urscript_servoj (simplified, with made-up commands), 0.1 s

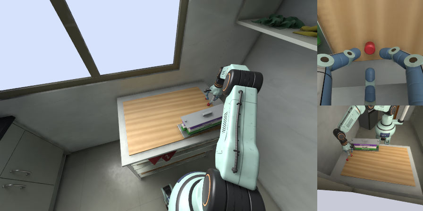R joints 40 58 58 4 60 -4, 497 -424 895, 0 0 -100, 79 -62 -1, 37, tips 0 -27 147, 23 13 147, -23 14 147. Torso joints 302. Base. Camera 44 185 1552, 62 -21 -76, -32 -95 0
servoj([0.6930, 1.0108, 1.0151, 0.0758, 1.0433, -0.0640])
rq_move(188)
set_thumb([0.000, -0.027, 0.147])
set_index([0.023, 0.013, 0.147])
set_middle([-0.023, 0.014, 0.147])
set_torso([0.302])
set_base([0.000, 0.000, 0.0000])

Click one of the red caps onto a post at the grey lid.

servoj([0.6923, 1.0199, 1.0151, 0.0762, 1.0334, -0.0650])
